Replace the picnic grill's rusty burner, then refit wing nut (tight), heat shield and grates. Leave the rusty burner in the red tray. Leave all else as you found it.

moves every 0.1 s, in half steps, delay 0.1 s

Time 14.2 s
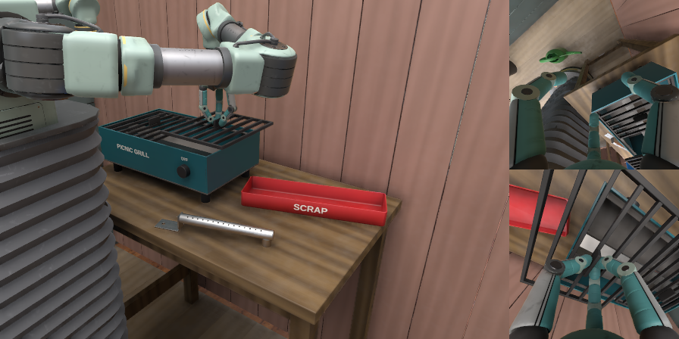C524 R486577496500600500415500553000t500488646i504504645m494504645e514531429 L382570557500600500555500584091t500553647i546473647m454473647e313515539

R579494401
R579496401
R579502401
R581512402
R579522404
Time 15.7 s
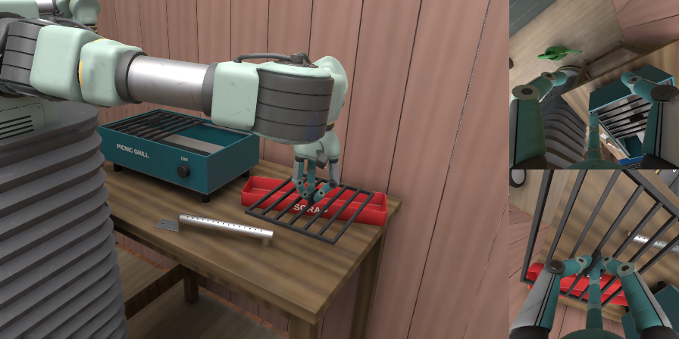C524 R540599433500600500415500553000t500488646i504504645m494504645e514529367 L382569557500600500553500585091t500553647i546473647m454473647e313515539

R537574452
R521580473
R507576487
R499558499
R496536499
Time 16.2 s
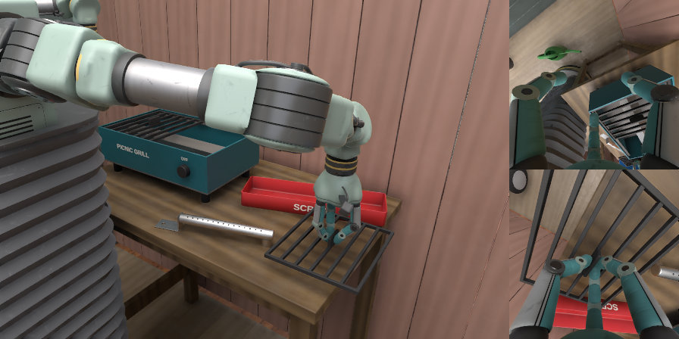C524 R547617425500600500415500552000t500488646i504504645m494504645e514533368 L382569557500600500553500585091t500553647i546473647m454473647e313515539

R497512500
hold
R497494500
hold
hold
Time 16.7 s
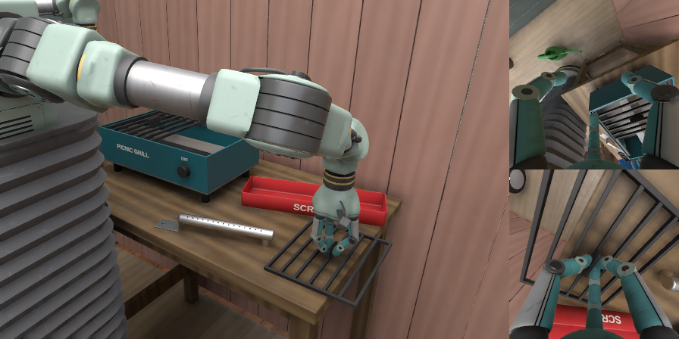C524 R547621425500600500415500553001t500488646i504504646m494504645e515534368 L382569557500600500553500585091t500553647i546473647m454473647e313515539

R497498500t500516491i481488485m519488486
R497498500500502500500t500501500i499500500m501500500
Rt500499500i501501500m499501500
R497496500500502500500t500498500i502501500m498501500
R497486500t500497499i502501499m497501499
R496470501t500492500i510505500m492504500
R486446508t500490500i510505500m491504501
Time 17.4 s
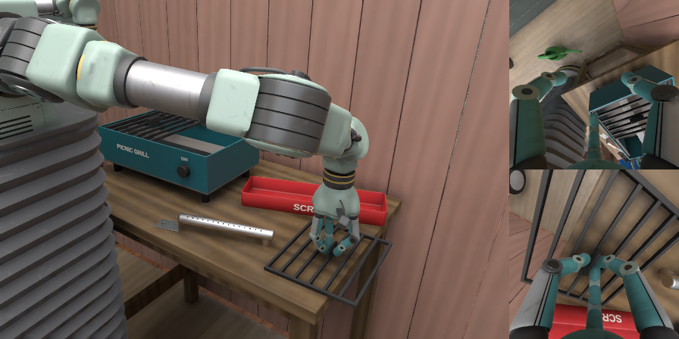C524 R547619425500600500416500554011t500483646i508507646m490507645e515533368 L382569557500600500553500585091t500553647i546473647m454473647e314515539

R472428520t500494500i509504500
R449426542t500499500i505502501m495502501
R431434564t500502500
R418444579
R414446583i501500500
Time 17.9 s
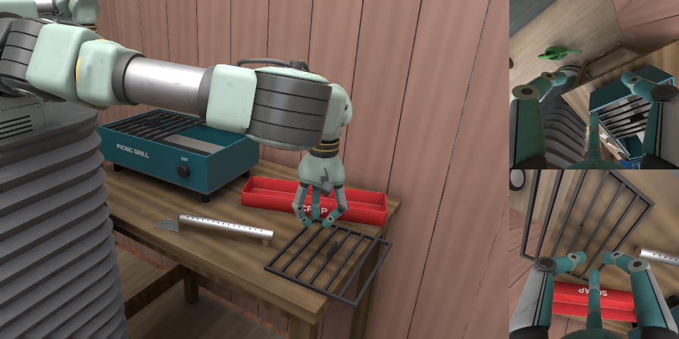C524 R536605436500600500416500554026t500478646i518511647m482511647e515531369 L382569557500600500553500585091t500553647i546473647m454473647e313515539

R411448583
R411448581
R411448581
R412450582e514508588
R411450583e513500595
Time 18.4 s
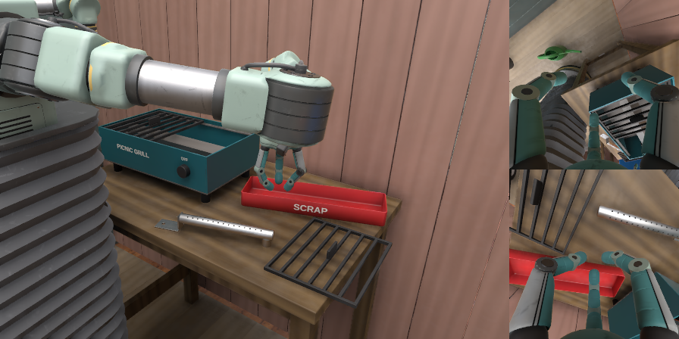C524 R516594455500600500416500554026t500479646i518511647m482511647e518534384 L382569557500600500553500585091t500553647i546473647m454473647e314515539

R411450583e509500605
R412450582
R412450582
R411454583
R407460585
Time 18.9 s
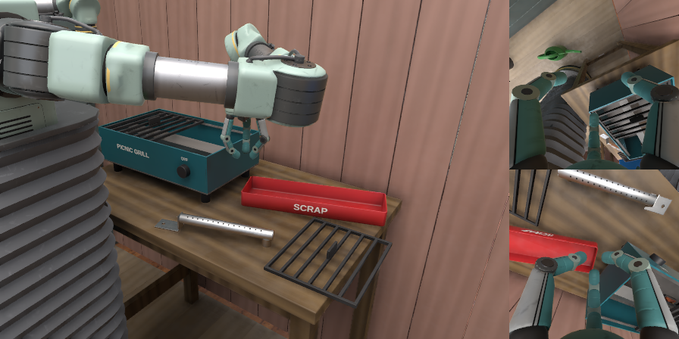C524 R497583474500600500416500554026t500479646i518511647m482511647e519534408 L382569557500600500553500585091t500553647i546473647m454473647e313515539

R408470586
R407478588
R407484588500498500500
R407488588
R407490588
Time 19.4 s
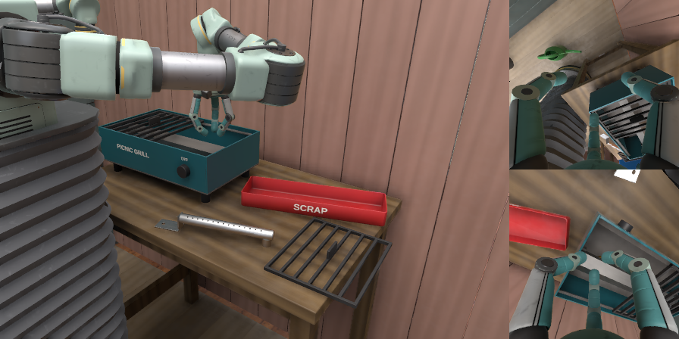C524 R476579494500600500415501553026t500479646i518511647m482511647e512533435 L382569557500600500553500585091t500553647i546473647m454473647e313515539

R407492588
R407490588
R407490588
R407490588
R407492588
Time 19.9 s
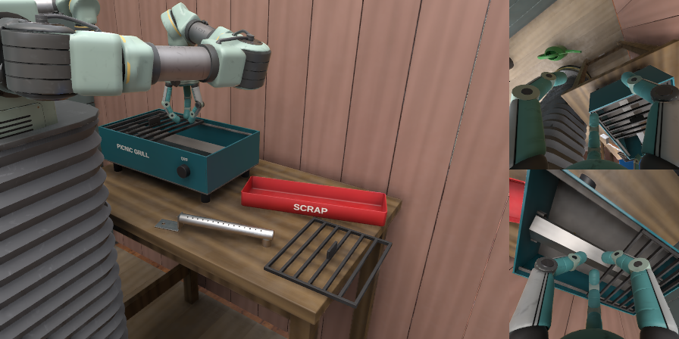C524 R455577515500600499415501553026t500479646i518511647m482511647e496531460 L381569557500600500553500585091t500553647i546473647m454473647e313515539

R408492586
R410492585
R414496581
R422500572
R442502552
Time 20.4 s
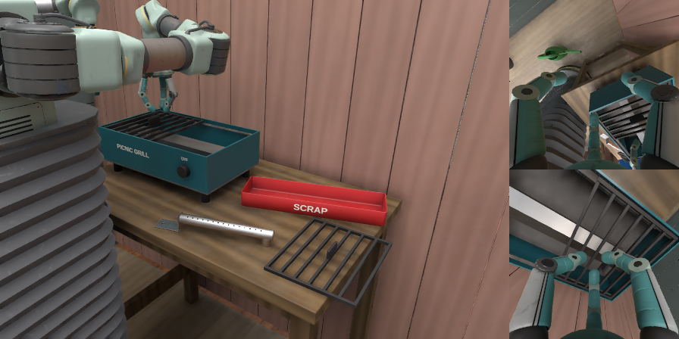C524 R435577534500600499415501553026t500479646i518511647m482511647e474529477 L381570557500600500553500585091t500553647i546473647m454473647e313515539

R465502533
R483500514
R494500506
hold
hold
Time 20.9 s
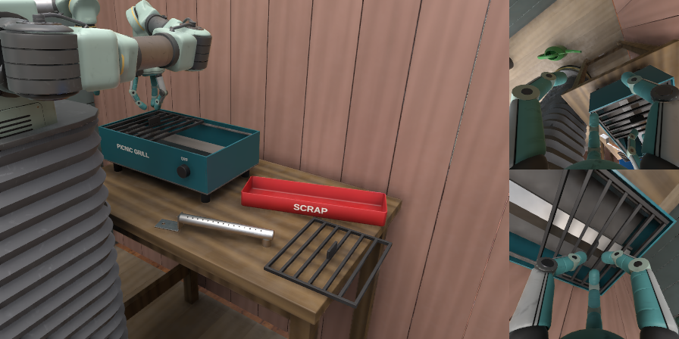C524 R430578539500600500415501553026t500479646i518511647m482511647e468528481 L381569557500600500553500585091t500553647i546473647m454473647e313515539

hold
R499510499
R500524500
R500538500
R500544500
R500542497e496526499
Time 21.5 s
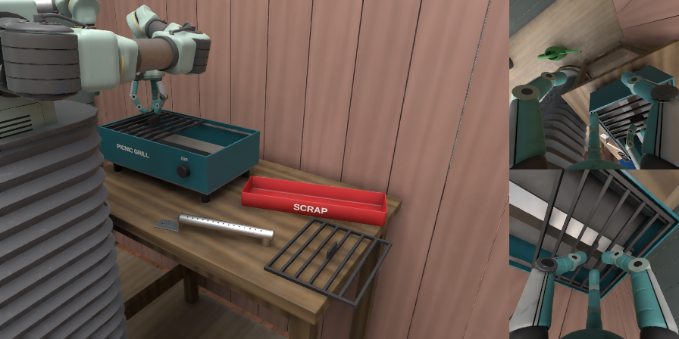C524 R429582540500600500415500553026t500479646i518511647m482511647e467532481 L381570557500600500553500585091t500553647i546473647m454473647e313515539

R500534497e499520496
R501520496e499510499
hold
hold
hold
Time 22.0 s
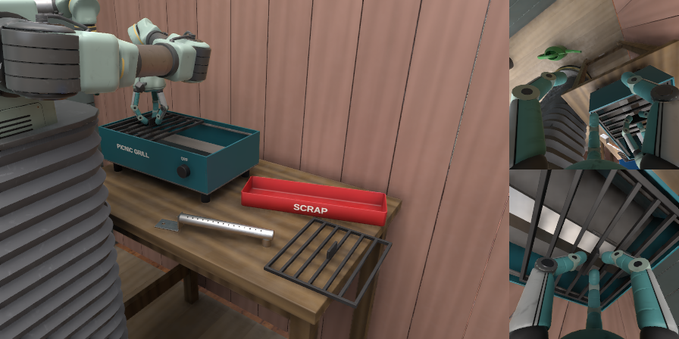C524 R429589540500600500415500553026t500479646i518511647m482511647e467535480 L381570557500600500553500585091t500553647i546473647m454473647e313515539

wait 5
Rt500504500i496497500m504497500
hold
Rt500504500i496497500m504497500
Rt500504500i495497500m505497500
Rt500504500i495497500m505498500
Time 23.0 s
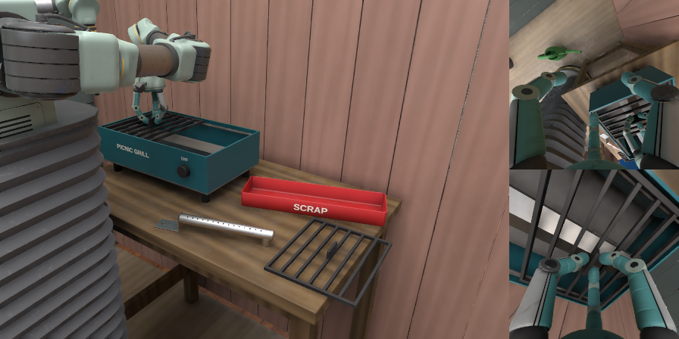C524 R429589540500600500415500553016t500483646i514508647m486508647e467535480 L381570557500600500553500585091t500553647i546473647m454473647e313515539

Rt500502500i495497500m505498500
R501496499t500499500i495497500m505497500
Ri495497500m505497500
Ri495497500m505497500
Rt500506498i492496496m507496496
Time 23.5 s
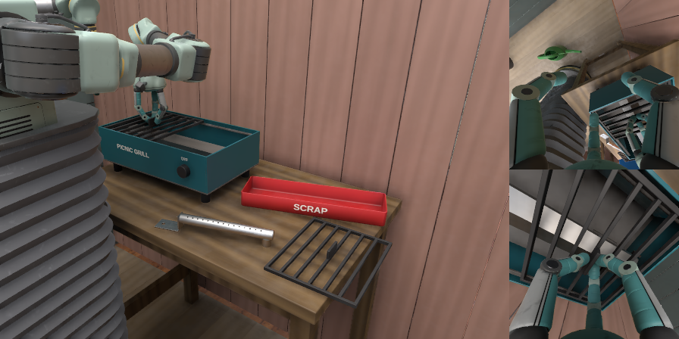C524 R429589540500600500415500553007t500483647i507504648m493504647e467535480 L381570557500600500553500585091t500553647i546473647m454473647e313515539

R501498496t500520491i478487483m522487483
Rt500530482i467481467m533481467
R501490496t500531478i465480462m536480462
R499478496i465480463
R501458493t500530479 L506498494
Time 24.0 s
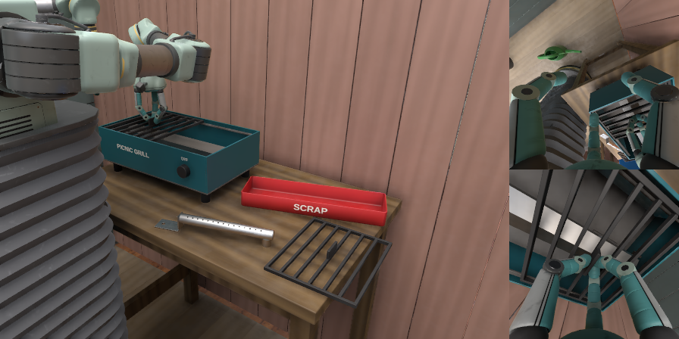C524 R430588540500600500415501553000t500487645i505503646m495503646e467534480 L381570557500600500553500585091t500553647i546473647m454473647e313515539

R506432489 L514500489
R525424469 L534504477
R554438441 L557508466
R576462415 L579514455
R589482402 L595518448e592526513
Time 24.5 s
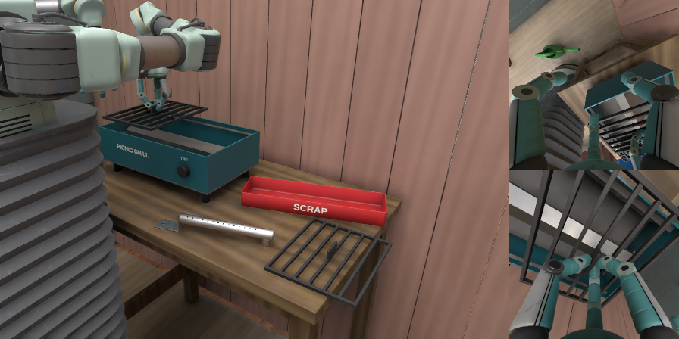C524 R437577531500600500415500553000t500488645i505503646m495503646e479528474 L390572553500600500553500585091t500553647i546473647m454473647e321516541

R589490400 L605520443
R588492401 L606522442
R585492401 L603522442
R583492402 L603522442501500499500
R586492402 L606522442
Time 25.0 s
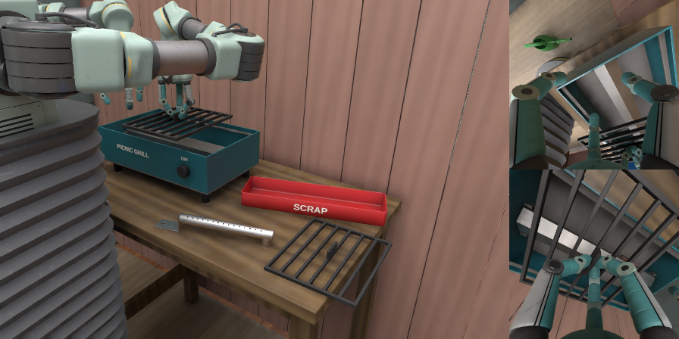C524 R457577510500600501415500553000t500488645i505503646m495503646e500529455 L414577541500600500553500585091t500553647i546473647m454473647e344521541

R586494402e566508400 L606522442
R586494402e561508394 L605520443
R586494402e555504388 L603522442
R585490404e549492383 L599520446
R585492404 L589524450
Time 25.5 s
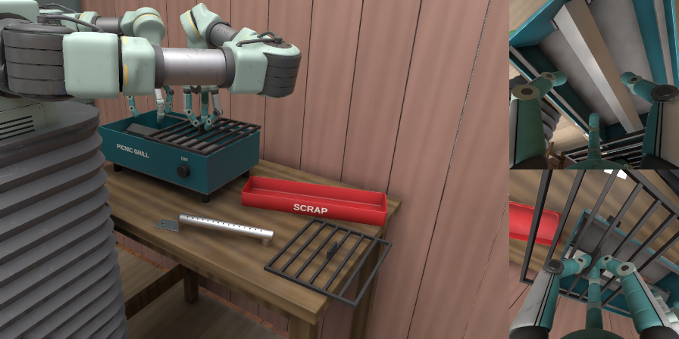C524 R478577488500600501415500553000t500488645i505503646m495503646e514530429 L438583528500600500553500585091t500553647i546473647m454473647e368525535

R582492404 L569520462
R583492405 L542518475
R582496404 L521512487
R583502405 L507506493
R582512407
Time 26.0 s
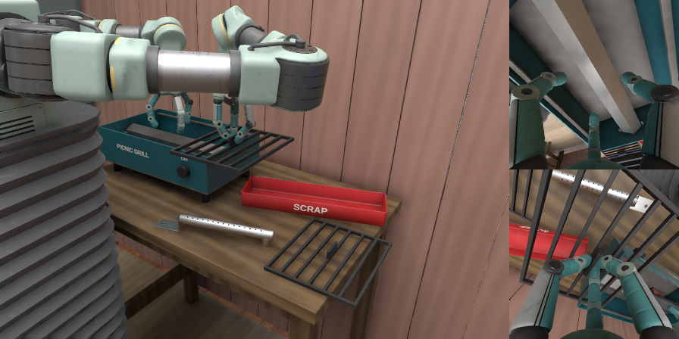C524 R498578466500600500415500553000t500488645i505503646m495503646e520528400 L449587523500600500553500585091t500553647i546473647m454473647e379528530

R581520408
R581528408
R579536409
R578540411
R576542412
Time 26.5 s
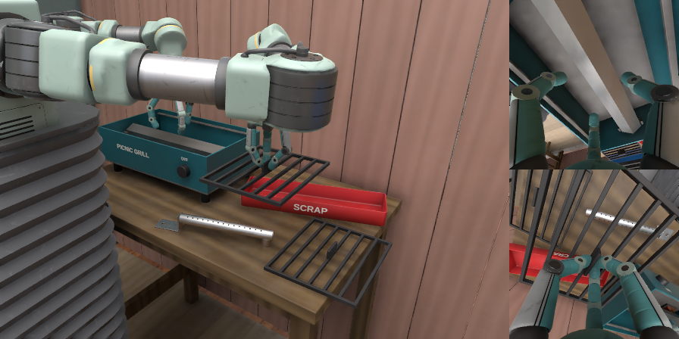C524 R517586446500600500415500553000t500488645i505503646m495503646e517528375 L449587522500600500553500585091t500553647i546473647m454473647e379528530

R576542412
R576542412
R579542412
R579544412
R572550417
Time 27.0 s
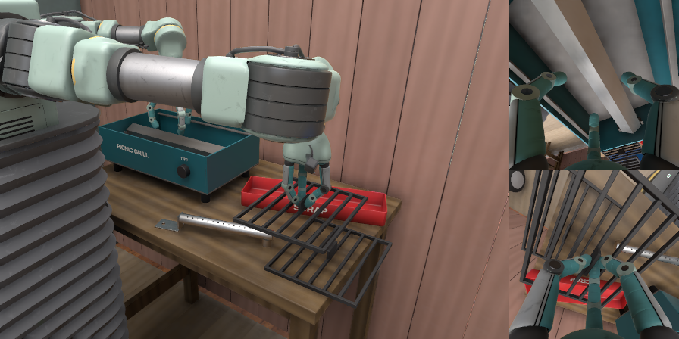C524 R535598426500600500415500553000t500488645i505503646m495503646e512525360 L449587522500600500553500585091t500553647i546473647m454473647e379528530

R565560424
R548568443
R527576467
R508566489
R499548499
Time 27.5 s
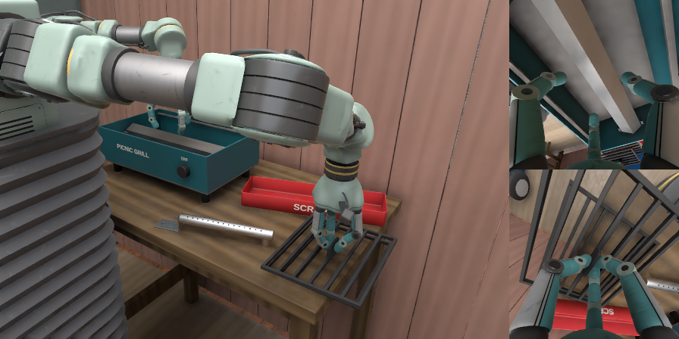C524 R545615415500600500415500553000t500488645i505503646m495503646e512527359 L449587522500600500553500585091t500553647i546473647m454473647e379528530

R497524500
hold
hold
L499498499
R497496500500500500500
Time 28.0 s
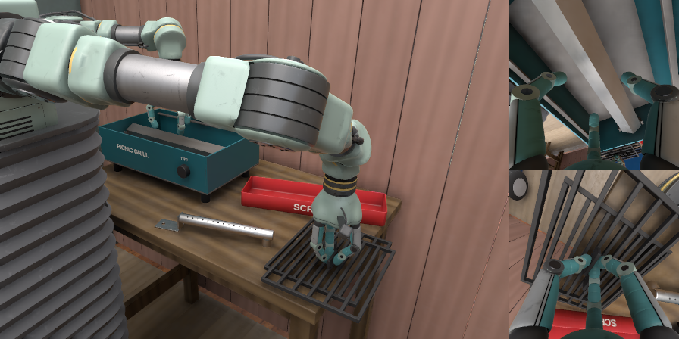C524 R545619415500600500415500553000t500488645i505503646m495503645e512528360 L449587522500600500553500585091t500553647i546473647m454473647e379528530

hold
hold
hold
R496500499t500516491i480488484m520488484 L497506500
R497500500500502500500t500499500i499500500m501500500 L497516500
Rt500499500i501501500m499501500 L499530501
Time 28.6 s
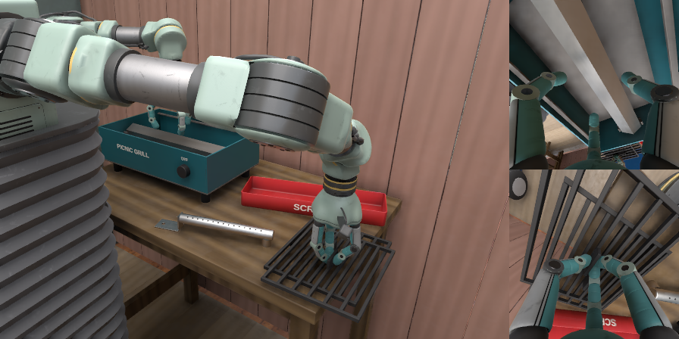C524 R545619415500600501415500553002t500486646i506504646m495504646e512528360 L449588523500600500553500585091t500553647i546473647m454473647e379529530

R497498500500502500500t500498500i502501500m498501500 L499538501
R497492500t500497499i502501499m497502499 L500542500
R497480500t500492500i509505499m488506500 L499538499
R497462500t500490501i510506500m485507501 L497532500
R496448499t500494501m489506501 L497522500500502500500
